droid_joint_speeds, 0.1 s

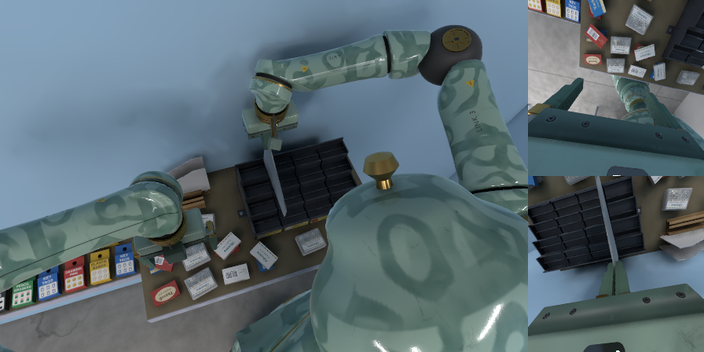R joints 110 23 -113 95 -103 86 -129, 473 -100 215, 4 -1 -100, 16 99 0, 2. L joints 117 45 -113 134 127 -90 101, 308 170 232, -5 0 -100, -15 -99 0, 110. Torso joints 445. Base. Camera 82 127 869, 42 -24 -87, -45 -89 3

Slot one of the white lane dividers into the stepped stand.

[-0.14, 0.06, 0.15, -0.01, -0.18, 0.14, -0.05, 1.00, 0.01, 0.00, 0.00, 0.00, 0.01, 0.00, 0.00, 0.00, -0.003, 0.000, 0.000, 0.00]
